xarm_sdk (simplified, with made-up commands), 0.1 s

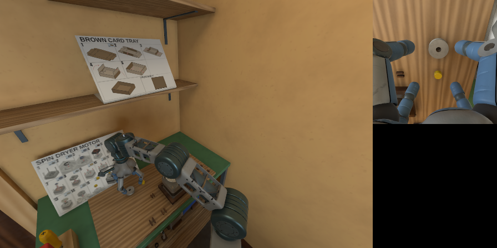R 567 237 107, 0 -1 -100, 91 -42 0, 94, tips 0 -57 158, 57 0 157, 0 56 158, -56 0 158. Base. Camera 24 130 729, 80 -33 -50, -38 -93 0
arm.set_servo_cartesian([567.2, 237.1, 107.0, -180.0, 0.3, 65.0])
arm.set_gripper_position(499)
arm.move_thumb(0.0, -56.9, 157.6)
arm.move_index(56.5, 0.0, 157.3)
arm.move_middle(0.0, 56.3, 157.5)
arm.move_ring(-56.4, 0.0, 157.5)
base.move(0.0, 0.0, 0.0)

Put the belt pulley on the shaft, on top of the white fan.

arm.set_servo_cartesian([571.2, 249.8, 83.6, -180.2, -0.2, 65.0])
arm.set_gripper_position(500)
arm.move_thumb(0.0, -57.1, 157.6)
arm.move_index(57.3, 0.0, 157.4)
arm.move_middle(0.0, 55.9, 157.6)
arm.move_ring(-57.0, 0.0, 157.5)
